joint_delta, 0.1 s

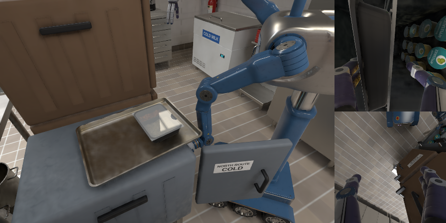R joints 134 0 39 0 -93 -90, 667 -226 1211, 2 0 -100, 0 100 0, 126, tips 0 -75 146, 12 74 147, -12 74 147. L joints 61 -2 69 46 87 6, 503 368 654, 70 69 -17, -12 -12 -99, 81, tips 0 45 145, 12 -53 146, -12 -53 146. Torso joints 737. Camera 273 940 1466, 29 -72 -63, -94 -34 -4

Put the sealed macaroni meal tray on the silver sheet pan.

R494499490500495501500 L492489506509507507484t500501500i500520499m500520499
